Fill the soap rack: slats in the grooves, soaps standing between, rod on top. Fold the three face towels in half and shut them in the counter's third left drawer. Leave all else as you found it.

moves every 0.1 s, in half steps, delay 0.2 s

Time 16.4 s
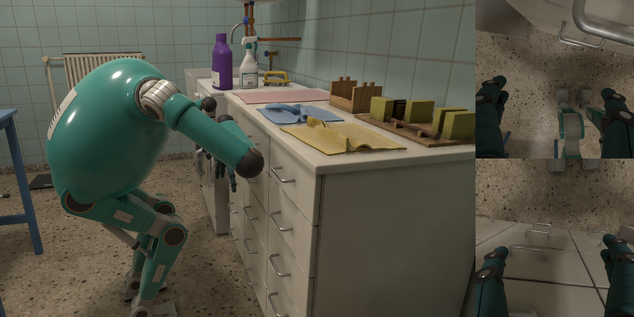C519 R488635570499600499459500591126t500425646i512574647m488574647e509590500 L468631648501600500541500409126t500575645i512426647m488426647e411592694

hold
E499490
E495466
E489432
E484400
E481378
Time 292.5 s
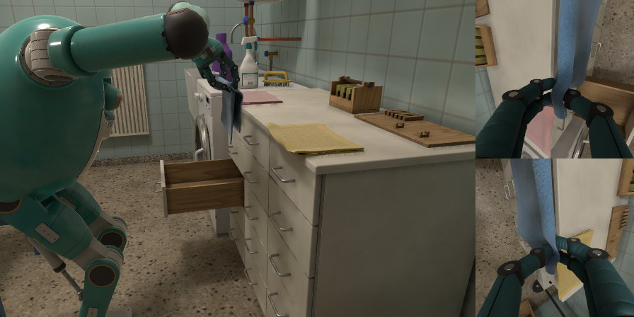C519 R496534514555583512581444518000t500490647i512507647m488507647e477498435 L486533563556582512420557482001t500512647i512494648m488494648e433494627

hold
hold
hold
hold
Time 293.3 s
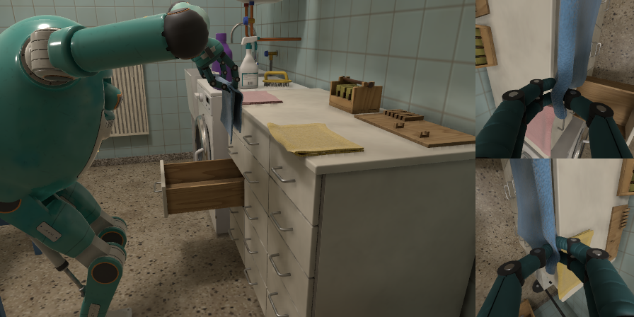C519 R496534514555583512581444518000t500490647i512507647m488507647e477498435 L486533563556582512420557482001t500512647i512494648m488494648e433494627

B500506500
B500510500
B500514500
R500500500 B500517500
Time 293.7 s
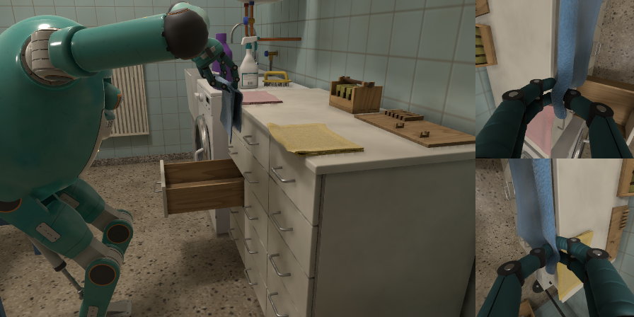C519 R496534516555583513581444518000t500490647i512507647m488507647e476498437 L485533565556582512420557482001t500512647i512494648m488494648e433494629

B500519500
B500522500
B500525500
B500528500
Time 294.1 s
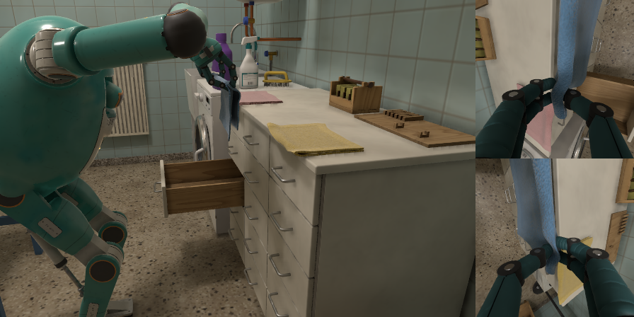C519 R494534524555583513581444518000t500490647i512507647m488507647e474498445 L484533572556582512420557482001t500512647i512494648m488494648e431494637

B500530500
B500532500
B500534500
B501536500
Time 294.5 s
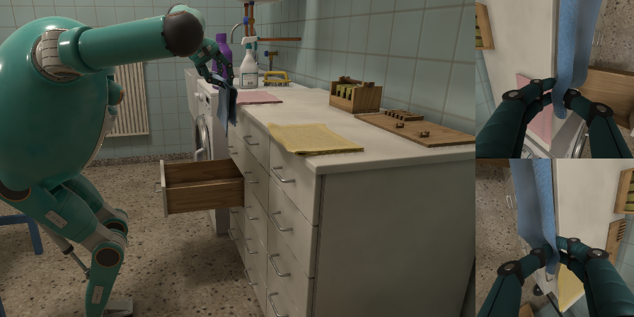C519 R491534535555583512581444518000t500490647i512507647m488507647e472498454 L481533583556582512420557482001t500512647i512494648m488494648e429494646

B501537500
B500538500
B500539500
B500540500
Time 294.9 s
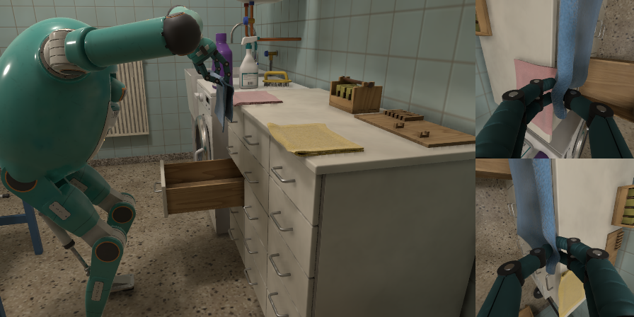C519 R488534552555583512581444518000t500490647i512507647m488507647e468498473 L478533601556582512420557482001t500512647i512494648m488494648e425494665

B500540500
B500540500
B500540500
B500539500
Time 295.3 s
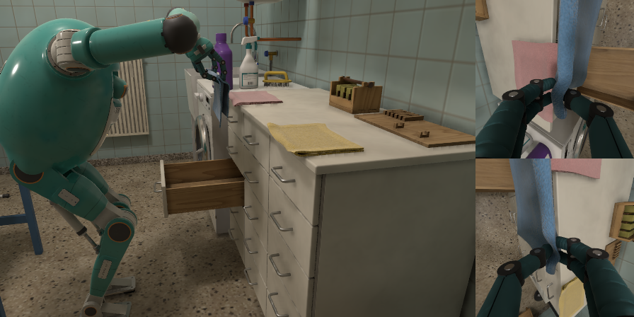C519 R484534567555583512581444518000t500490647i512507647m488507647e465498485 L474533615556582512420557482001t500512647i512494648m488494648e422494678

B500537500
B500536500
B500536500
B500534500
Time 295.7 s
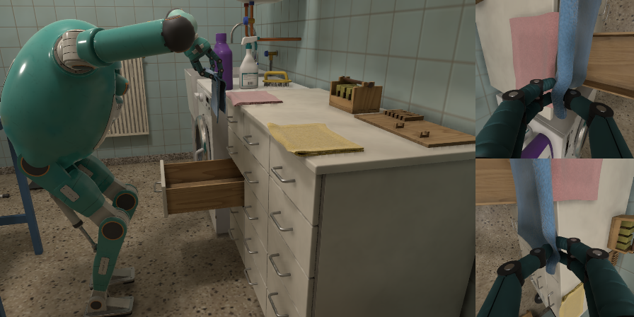C519 R480534585555583512581444518000t500490647i512507647m488507647e461498505 L470533633556582512420557482001t500512647i512494648m488494648e417494698

B500532500
B500529500
B501527500
B501525500
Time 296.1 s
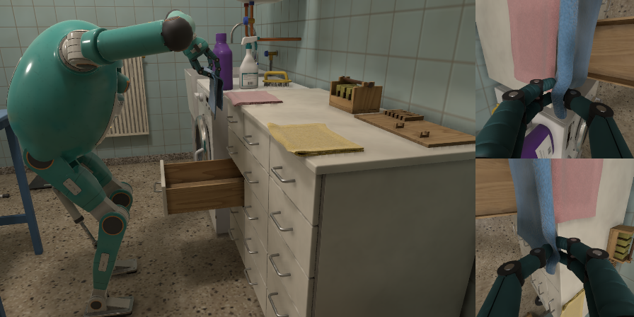C519 R478534597555583512581444518000t500490647i512507647m488507647e458498516 L467533646556582512420557482001t500512647i512494648m488494648e415494708

B500522500
B500519500
B500516500
B500513500
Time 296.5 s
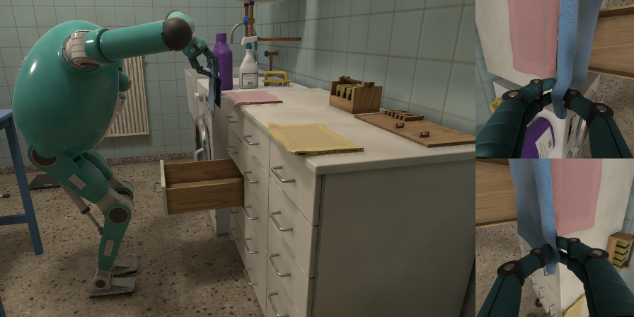C519 R476534607555583512581444518000t500490647i512507647m488507647e456498527 L465533656556582512420557482001t500512647i512494648m488494648e413494719

B500509500
B500506500
hold
hold
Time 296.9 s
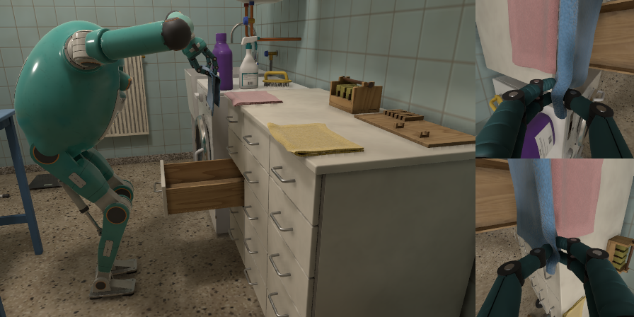C519 R474534612555583512581444518000t500490647i512507647m488507647e455498532 L464533661556582512420557482001t500512647i512494648m488494648e412494725

hold
hold
hold
hold
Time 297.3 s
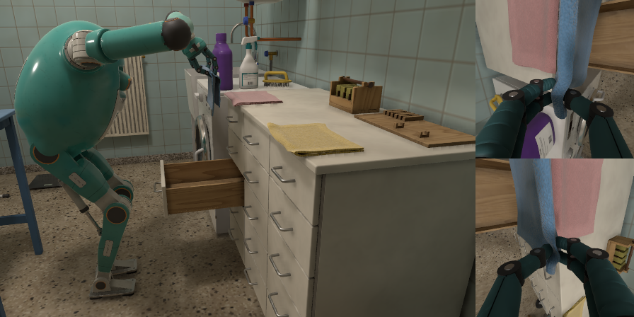C519 R474534612555583512581444518000t500490647i512507647m488507647e455498533 L464533661556582512420557482001t500512647i512494648m488494648e412494725

E500504
E500523
E500551
R500500500 E500576
L500500500 E500583
E500566
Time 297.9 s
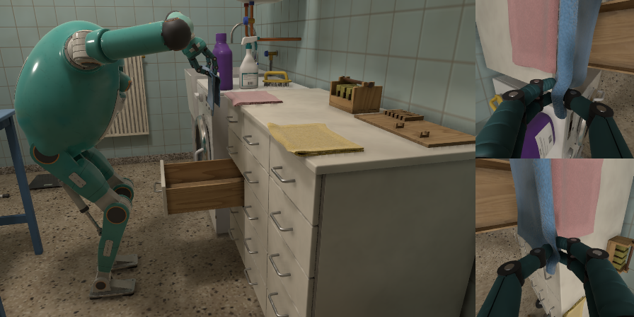C519 R474534612555583512581444518000t500490647i512507647m488507647e455498533 L464533661556582512420557482001t500512647i512494648m488494648e412494725

hold
hold
hold
hold
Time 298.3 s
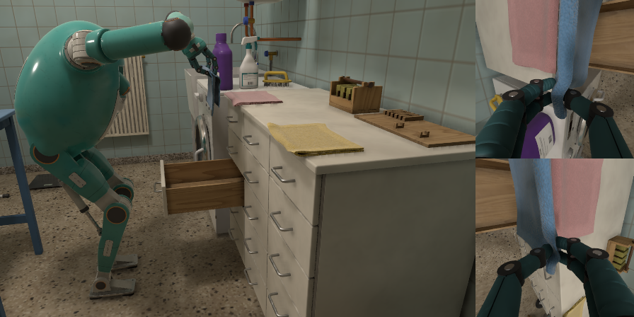C519 R474534612555583512581444518000t500490647i512507647m488507647e455498533 L464533661556582512420557482001t500512647i512494648m488494648e412494725

hold
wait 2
R502540499500500502500 L502540500500500502500
R504580499 L504580501
R506600499499500504500 L504600499499500504500
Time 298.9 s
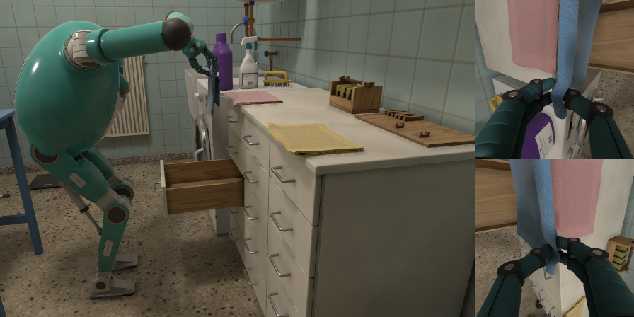C519 R474535612555582513580443518000t500490647i512507647m488507647e455498533 L464533661556582512420557482001t500512647i512494648m488494648e412494725

R504596499 L504596499499500504500
R504596499500500502500e499548496 L502594500499500504500e504548499
R504596499499500504500e497546497 L502594500499500504500e503546497
R504596499e497550497 L504596499499500504500e503550495
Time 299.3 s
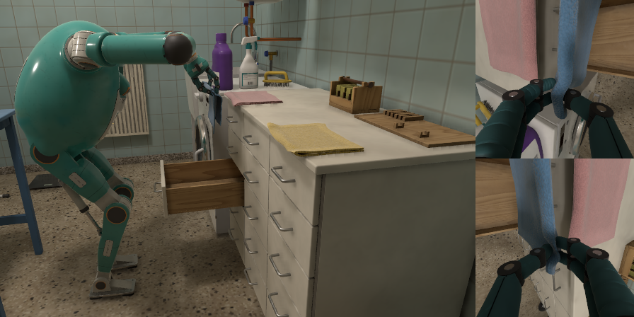C519 R475558612553584512582446518000t500490647i512507647m488507647e455511532 L465557660553584512418554482001t500512647i512494648m488494648e413507725

R506594499500498502500e494552499 L506596499e501552494
R512588501e494548501 L510588502500500502500
R518576502 L517576506
R519576505 L519576507
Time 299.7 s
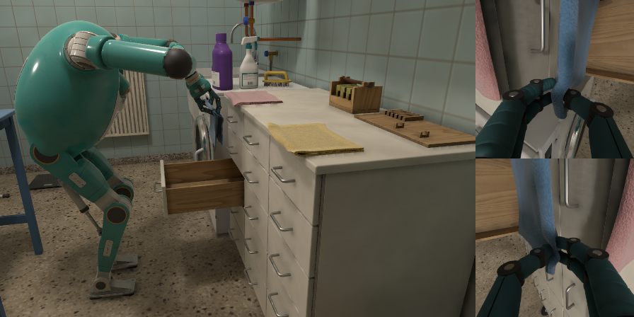C519 R477576612551585511583447519000t500490647i512507647m488507647e455519532 L466575660551585512417552481001t500512647i512494648m488494648e414515724

R521576505 L519576505
R523576506 L521576505
R523574506e495534511 L521576507e501536488
R521574505e495532513 L521576507
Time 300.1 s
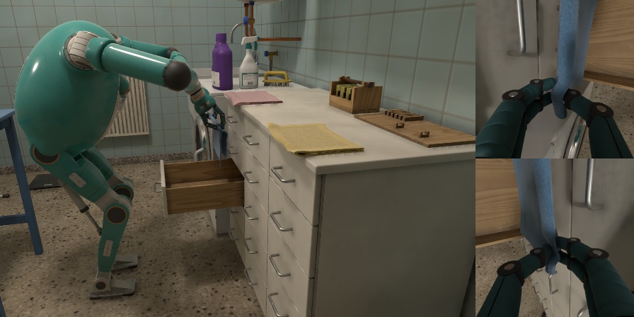C519 R481592613551585512583447519000t500490647i512507647m488507647e453529533 L471591661551585512417552481001t500512647i512494648m488494648e413525723

R519574505e492534515 L519574505
R514576503 L514574503
R510576500 L507576504
R506576499 L506576501
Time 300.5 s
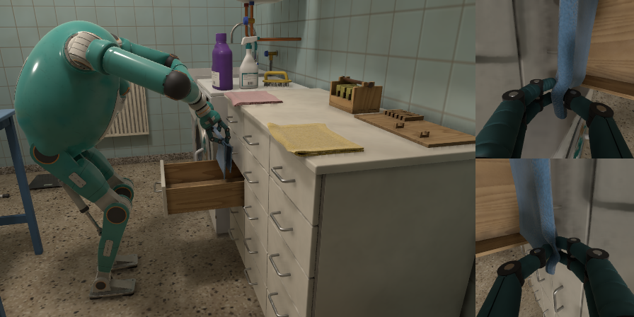C519 R485611614551585512583447519000t500490647i512507647m488507647e451539537 L475609663551585512417552481001t500512647i512494648m488494648e413535719

R506576501 L506578501
R506576501e487536520 L505578503e495538476
R506572501 L503572503e497534477
R504544501 L502542500
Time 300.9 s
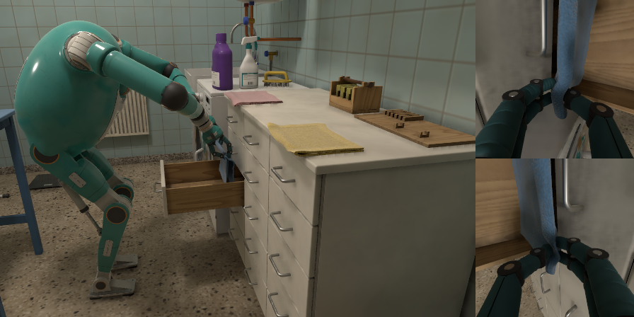C519 R487627615551585511583448519000t500490647i512507647m488507647e448548540 L477626663551585512417552481001t500512647i512494648m488494648e412545714

L500516500
hold
hold
hold
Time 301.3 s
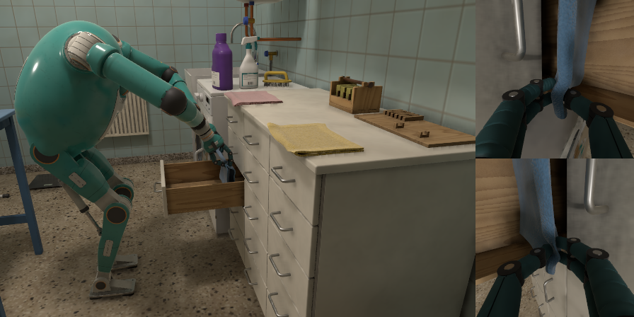C519 R487633615551585512583447519000t500490647i512507647m488507647e447550542 L477632663551585512417552481001t500512647i512494648m488494648e411548712

hold
L500498502
R498498500 L499498504
hold
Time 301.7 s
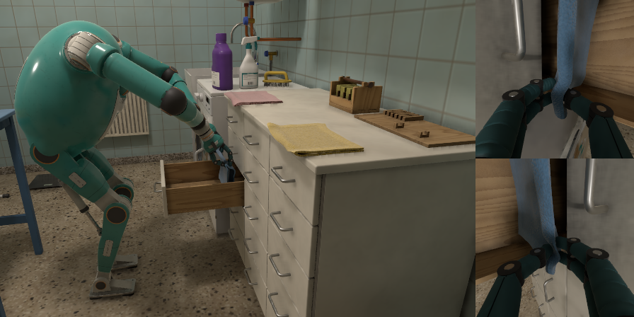C519 R487633615551585512583447519000t500490647i512507647m488507647e447550542 L477632663551585511417552481001t500512647i512494648m488494648e411548712

R500500500
hold
hold
hold
